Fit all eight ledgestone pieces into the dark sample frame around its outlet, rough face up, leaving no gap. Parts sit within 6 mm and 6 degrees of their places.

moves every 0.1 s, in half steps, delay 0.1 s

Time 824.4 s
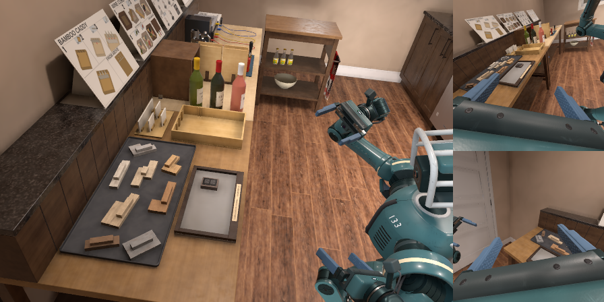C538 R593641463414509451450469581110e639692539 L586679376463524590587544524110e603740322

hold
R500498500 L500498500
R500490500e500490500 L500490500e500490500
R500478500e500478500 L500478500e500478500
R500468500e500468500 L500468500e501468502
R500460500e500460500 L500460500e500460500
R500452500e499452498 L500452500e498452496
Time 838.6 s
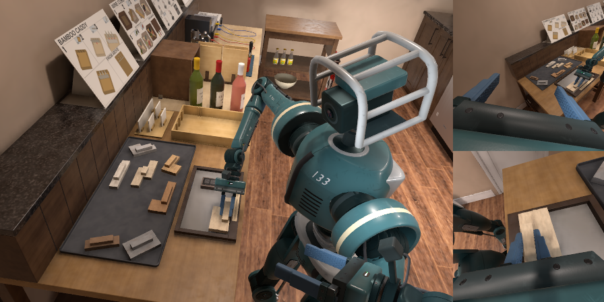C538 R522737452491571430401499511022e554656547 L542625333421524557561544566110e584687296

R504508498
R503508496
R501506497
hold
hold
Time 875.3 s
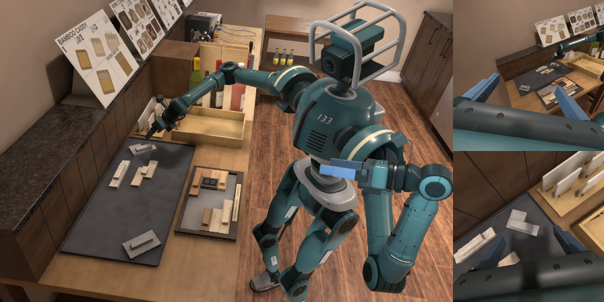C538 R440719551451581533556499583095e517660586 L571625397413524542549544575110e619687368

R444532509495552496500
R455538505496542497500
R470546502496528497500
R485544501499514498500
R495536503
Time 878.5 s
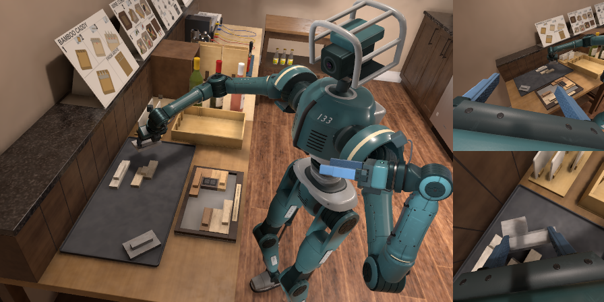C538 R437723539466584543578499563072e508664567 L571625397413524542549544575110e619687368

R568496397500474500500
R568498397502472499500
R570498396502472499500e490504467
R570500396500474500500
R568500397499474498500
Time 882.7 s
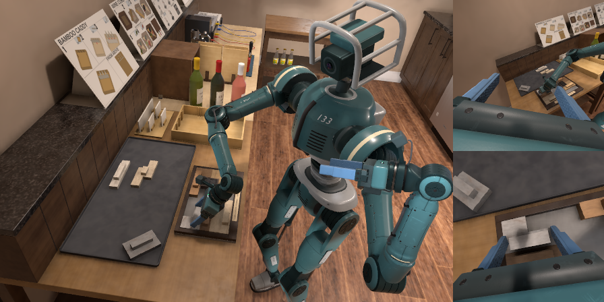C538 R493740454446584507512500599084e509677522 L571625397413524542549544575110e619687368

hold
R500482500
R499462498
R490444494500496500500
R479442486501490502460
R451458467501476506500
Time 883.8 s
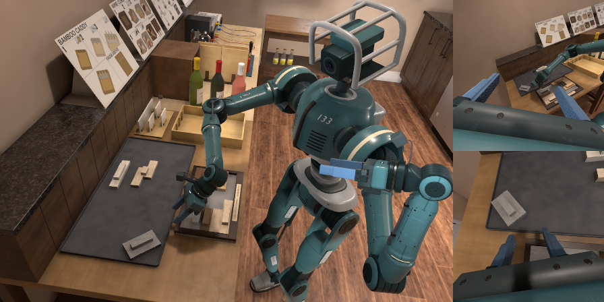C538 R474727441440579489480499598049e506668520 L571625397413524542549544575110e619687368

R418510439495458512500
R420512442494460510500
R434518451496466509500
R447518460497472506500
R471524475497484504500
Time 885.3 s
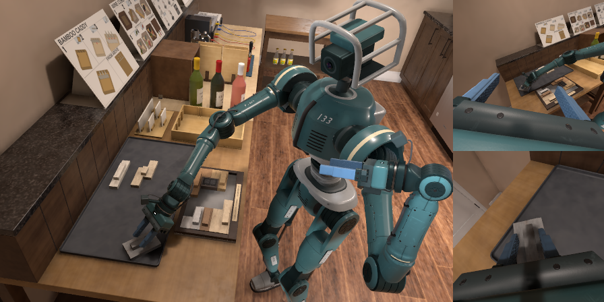C538 R449740422443571459441498581033e514674505 L571625397413524542549544575110e619687368

R498508501
hold
hold
R500500500500500500470
hold
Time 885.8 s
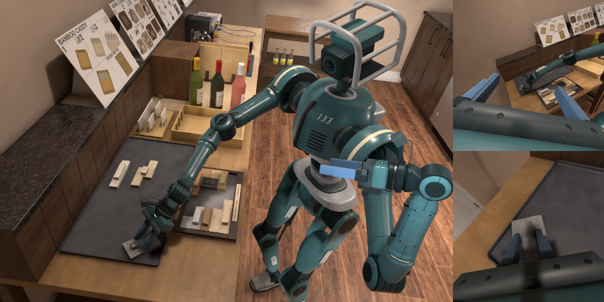C538 R449742422443572459441499581030e515675505 L571625397413524542549544575110e619687368

hold
hold
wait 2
R500486500
R500470500
R499444498
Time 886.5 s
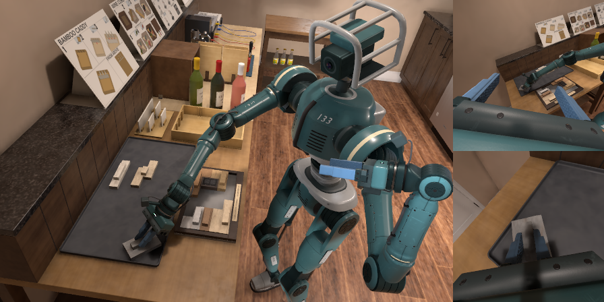C538 R449740422443572459441499581021e513673506 L571625397413524542549544575110e619687368

R505430502500498500500
R524430519500492500500
R544438540500484500500
R562458558498476501500e462468608
R579478569500470500500e473476618
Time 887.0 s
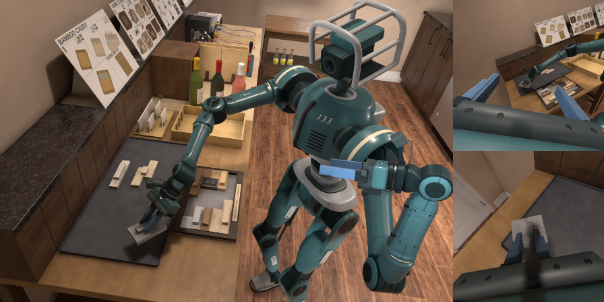C538 R457723429448571453433499574021e504664525 L571625397413524543549544575110e619687368

R586494575500466500500e485484614
R589496575500466500500e495486607
R586498575499466498500e503488602
R586500575499466498500e511488598
R587504576500468500500e516486591
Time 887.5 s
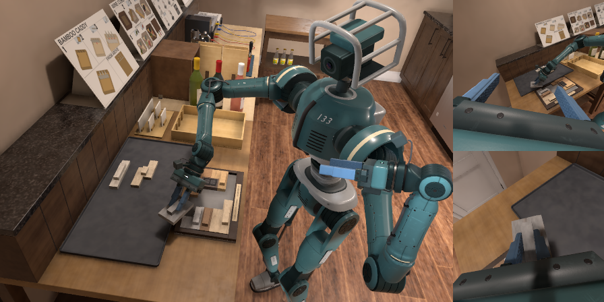C538 R478722447463571441415499553021e502661549 L571625397413524543549544575110e619687368

R589506575500468500500
R589510575500466500500
R586512575500466500500
R583516572499468498500e532484569
R575518567499472498500e529480555
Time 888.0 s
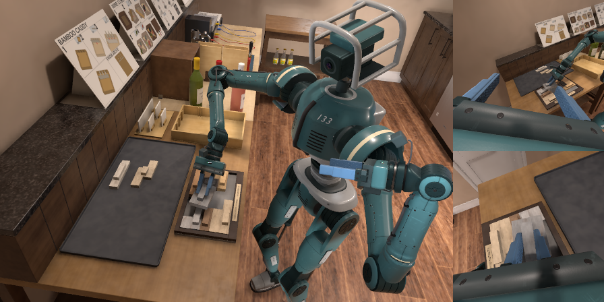C538 R501725468482571432403499525021e509658573 L571625397413524543549544575110e619687368

R557528549500478500500e522494538
R535536529500486500500
R519536515
R505526506
R500514500
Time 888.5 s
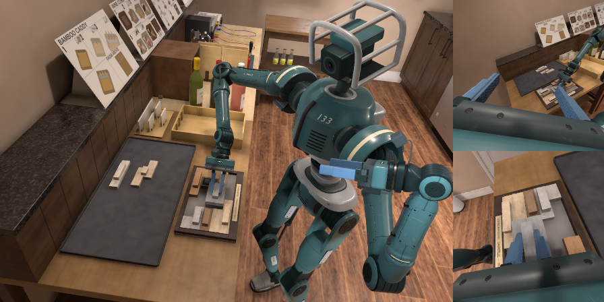C538 R512733477491571430401499512021e514659582 L571625397413524542549544575110e619687368

R500504500
hold
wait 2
R500500500
R499504498
R499506498
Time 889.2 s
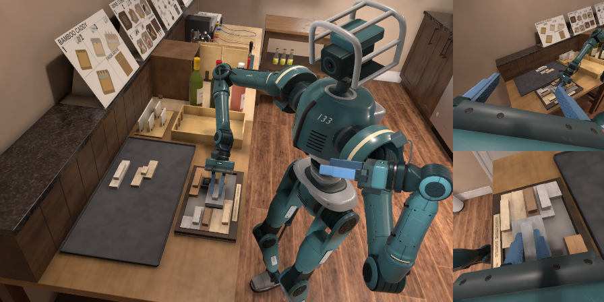C538 R512734477491571431401499512021e514659581 L571625397413524542549544575110e619687368

R500508500
R501510502
R500510500
R500508500
R500508500
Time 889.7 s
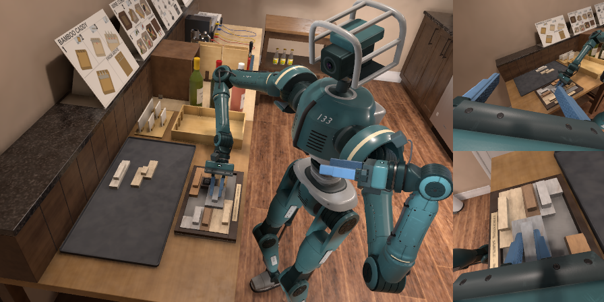C538 R511737477491571431401499512021e514662581 L571625397413524542549544575110e619687368

R500510500
R500510500
R500508500
hold
hold
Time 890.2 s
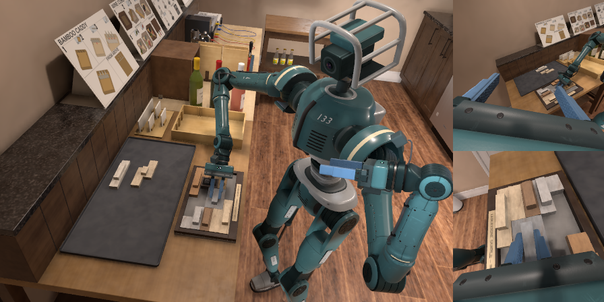C538 R511740477491571431401499512021e514663580 L571625397413524542549544575110e619687368

R500502500500500500512
R500500500
hold
R500500500
hold
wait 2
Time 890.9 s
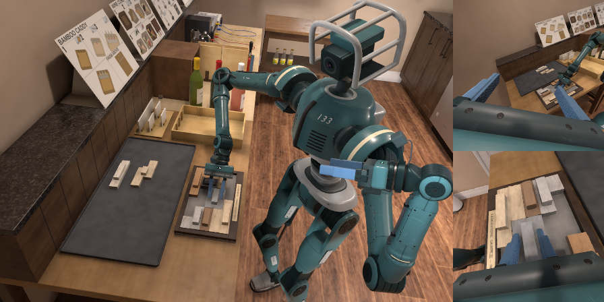C538 R511740477492571431401499511033e514663580 L571625397413524542549544575110e619687368

hold
R500480500
R498460501
R488444506502506499500
R472442512504516498528
R444456522504530500500
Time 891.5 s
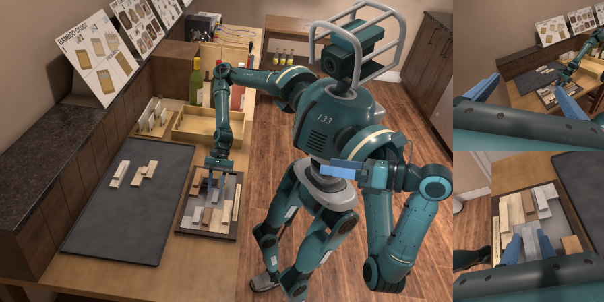C538 R509731478489572431401500515033e514659582 L571625397413524542549544575110e619687368

R420478533506544499500
R408490539505552497500e509498513
R406496540505552497500
R406498540505552497500
R409500541507552496500
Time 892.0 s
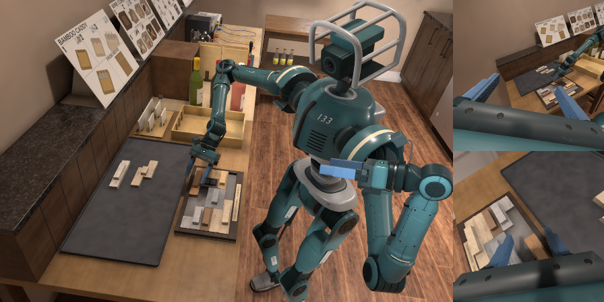C538 R485726488462576447419500559061e517657586 L571625397413524542549544575110e619687368

R409502543507552496500
R409504543504552495500e486498482
R411506542504552495500
R411506542504552495500
R412510544503552494500
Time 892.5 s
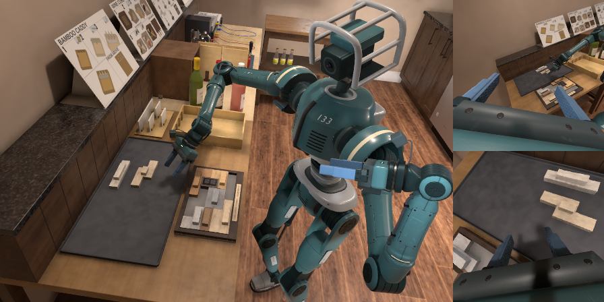C538 R463727499447580472452499588061e514657582 L571625397413524542549544575110e619687368

R415512544503550494500
R417512541502550495500
R419514540502548495500
R432514533502542495500e480504454
R447518528500534496500
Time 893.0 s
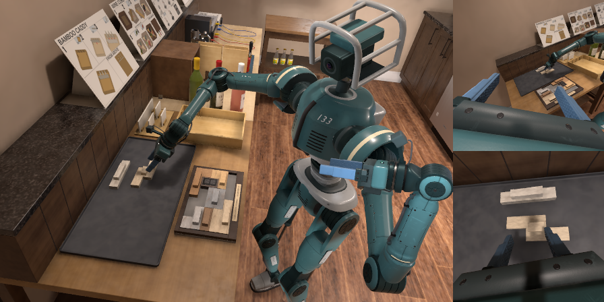C538 R440730510445584499496499600061e509660572 L571625397413524542549544575110e619687368

R466522518499520498500
R486526507500508500500
R496518502
hold
hold
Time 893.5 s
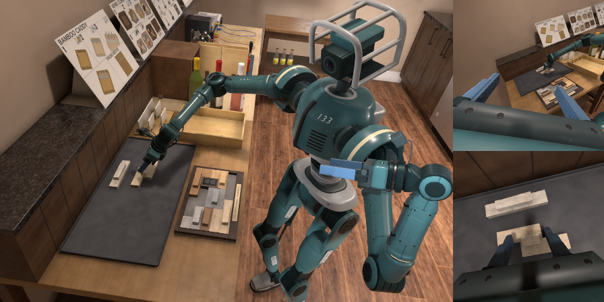C538 R434736513447584506509499600061e506662565 L571625397413524542549544575110e619687368

hold
R500514500
R499526498502500499494
R499530498
R500522500500500500487
R501514502
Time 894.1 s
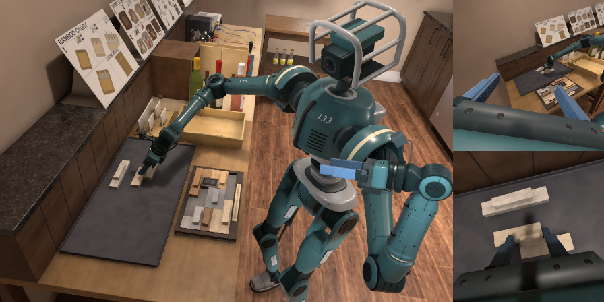C538 R434740513447584507509498600051e506665563 L571625397413524542549544575110e619687368

R500508500
R500506500
R500502500
hold
R500500500500500500477
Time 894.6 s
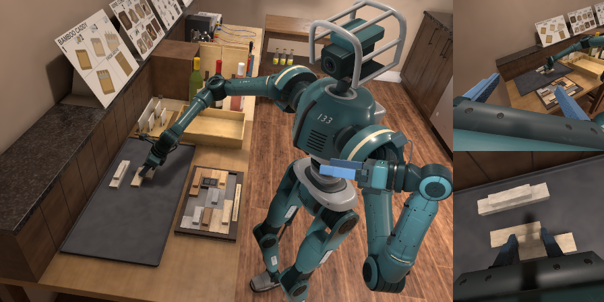C538 R434742513447584506509498600048e507666563 L571625397413524542549544575110e619687368

hold
hold
hold
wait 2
R500486500
R500470500
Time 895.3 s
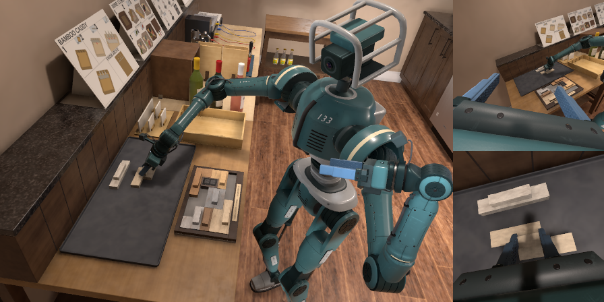C538 R434742513447584507509498600039e507665563 L571625397413524542549544575110e619687368

R499446498
R505430497
R525428483
R549436468e499472512
R572458451e496478500
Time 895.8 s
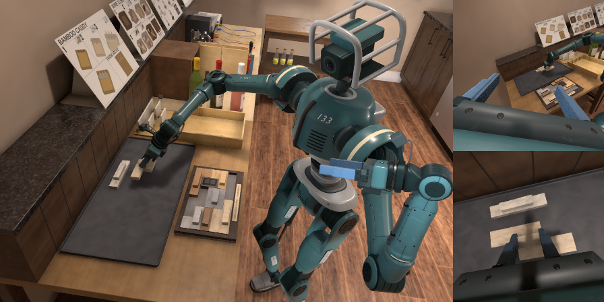C538 R438727511447585506509498600039e507658568 L571625397413524542549544575110e619687368

R586480444
R594496438500502500500
R594498438
R594502438
R594504438
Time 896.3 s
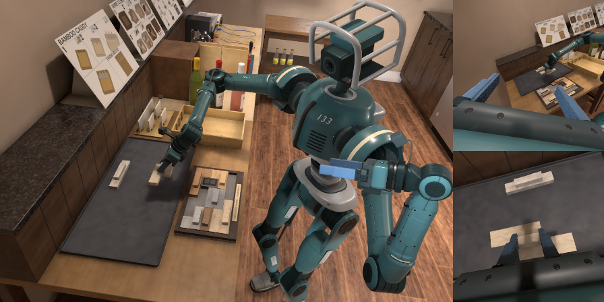C538 R461723496446584507510499599039e505659562 L571625397413524542549544575110e619687368

R594508438500502500500e488514443
R592510439e490516438
R587512441e494520436
R579518448e497522438
R556528464
